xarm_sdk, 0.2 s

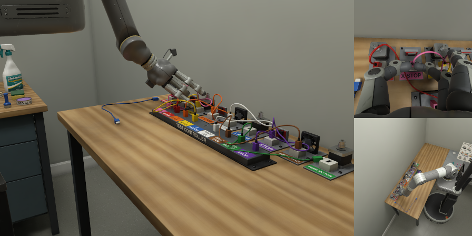R 663 251 51, 69 -18 -70, -18 -98 7, 4, tips 0 -15 159, 30 93 177, 0 12 162, -30 94 176. Base. Camera -124 -749 378, 57 76 -31, 80 -60 -1
arm.set_servo_cartesian([662.6, 251.3, 51.3, 174.0, -45.3, -6.2])
arm.set_gripper_position(21)
arm.move_thumb(0.0, -15.4, 158.9)
arm.move_index(30.3, 93.3, 176.5)
arm.move_middle(0.0, 11.7, 161.6)
arm.move_ring(-30.3, 93.7, 176.2)
base.move(0.0, 0.0, 0.0)

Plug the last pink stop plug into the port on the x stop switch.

arm.set_servo_cartesian([663.7, 249.5, 47.2, 173.8, -45.3, -6.2])
arm.set_gripper_position(0)
arm.move_thumb(0.0, -1.4, 150.9)
arm.move_index(30.3, 96.3, 175.5)
arm.move_middle(0.0, -9.3, 148.6)
arm.move_ring(-30.3, 96.7, 175.2)
base.move(-0.1, 0.0, 0.0)
